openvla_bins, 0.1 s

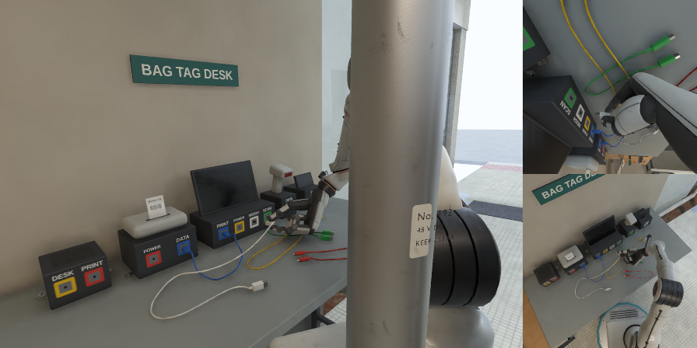R 43 162 951, -98 19 3, 19 98 3, 0, tips 23 54 176, 23 82 178, 9 64 89, -15 61 79, -32 60 72. Base. Camera 1268, -5 -98 -20

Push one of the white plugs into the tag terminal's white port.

128 129 129 128 128 128 0 128 127 129 128 129 128 128 128 128 128 128 128 128 128 128 128 128 128
